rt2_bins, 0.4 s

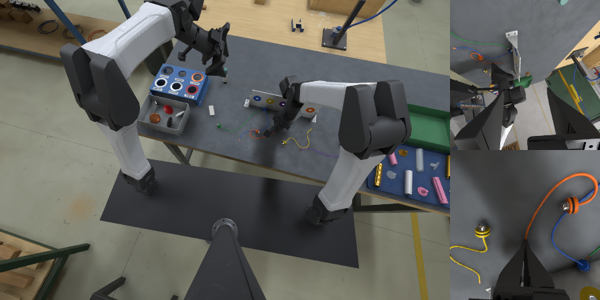R 398 -164 13, 12 -10 -99, 65 76 0, 0. L 498 92 238, 20 -77 -60, 96 3 27, 75. Camera 9 9 680, 36 6 -93, 16 -99 0

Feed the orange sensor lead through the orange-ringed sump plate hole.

0 125 120 157 132 123 148 255 128 128 128 128 128 128 0
